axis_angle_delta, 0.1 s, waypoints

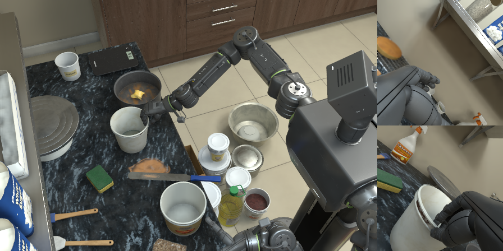R 478 -492 137, 31 -11 -94, 89 -31 33, 0, tips 13 34 104, 18 46 106, 3 45 105, -10 48 103, -23 42 92. L 499 73 346, 65 -76 1, -75 -64 13, 81, tips 13 10 103, 18 -89 104, 3 -89 105, -11 -90 102, -24 -88 86. Camera 661 390 1255, -23 -57 -79, -93 36 1

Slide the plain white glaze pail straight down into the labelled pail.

right position: 0.0 0.3 3.7; rotation: -0.53 0.81 -0.25 0.4; thumb: 0.3 2.7 -1.4; index: -0.1 -1.8 -0.8; middle: 0.1 -0.6 -0.4; ring: 0.0 -0.5 -0.2; little: 0.0 -0.1 0.0
left position: 0.0 0.0 0.0
